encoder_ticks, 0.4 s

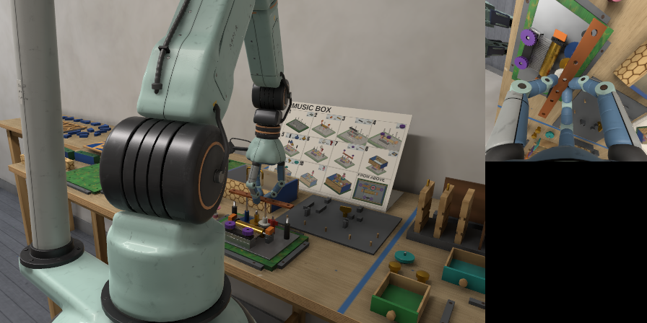R joints -19 30 110 1 40 18, 420 157 104, -8 0 -100, 100 1 -8, 14, tips 0 -22 147, 11 6 144, -8 6 144. Torso joints 322. Base. Camera -289 -337 466, 75 59 -30, 62 -78 1
1827,2388,3305,2057,2507,2255,14,0,-22,147,11,6,144,-8,6,144,322,0,0,2048

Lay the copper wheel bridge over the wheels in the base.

1835,2396,3311,2076,2489,2235,0,0,-10,142,13,1,144,-8,-3,142,322,0,0,2048
